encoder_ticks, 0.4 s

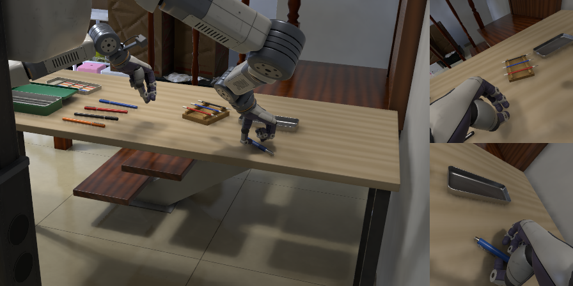R joints 35 57 -70 90 17 -60 97, 518 -409 6, 0 0 -100, 76 -66 0, 16, tips 17 25 107, 17 69 108, 6 43 74, -10 40 66, -21 39 59. L joints 22 4 -46 94 6 -68 48, 521 -79 101, -4 -29 -96, -99 12 0, 4, tips 15 -37 124, 24 -56 125, 6 -57 125, -10 -40 66, -21 -39 60. Torso joints 779. Base. Camera -862 -676 603, 88 25 -39, 29 -96 4
2441,2692,1250,3067,2244,1362,3152,16,17,25,107,17,69,108,6,43,74,-10,40,66,-21,39,59,2304,2092,1529,3115,2112,1269,2592,4,15,-37,124,24,-56,125,6,-57,125,-10,-40,66,-21,-39,60,779,0,0,2048

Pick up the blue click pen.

2435,2683,1249,3051,2236,1372,3155,17,17,25,107,17,69,108,6,44,75,-10,40,66,-21,39,60,2304,2092,1529,3115,2112,1269,2592,4,15,-38,124,24,-57,125,6,-58,125,-10,-40,66,-21,-39,60,779,0,0,2048
